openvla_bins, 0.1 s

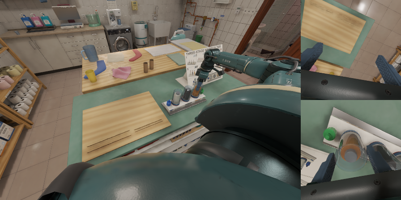R 331 -98 702, -1 70 72, -47 63 -62, 64. L -242 -161 153, 0 70 72, -82 41 -39, 110. Base. Head -34 46. Camera 567, 0 -70 -72

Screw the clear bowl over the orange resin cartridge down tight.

128 128 128 128 128 128 158 128 128 128 128 128 128 255 128 128 128 128 128
